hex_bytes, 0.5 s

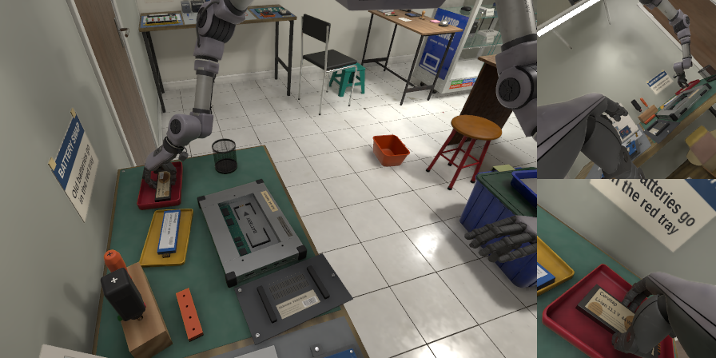R -352 666 737, 0 100 1, -98 0 -20, 42, tips 15 19 124, 23 76 125, 5 76 125, -12 43 56, -28 41 51. L 458 527 374, -68 73 -8, 73 68 9, 96, tips 15 12 123, 26 -105 124, 5 -106 125, -16 -106 122, -40 -102 103. Base. Camera 688, 0 66 75, 100 0 0

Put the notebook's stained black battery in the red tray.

8097FC817800800800B0B7D064C88080C8E18328008E0844800800800800800800800800800800800800000800800800800800800800800800800800800800800800800800800
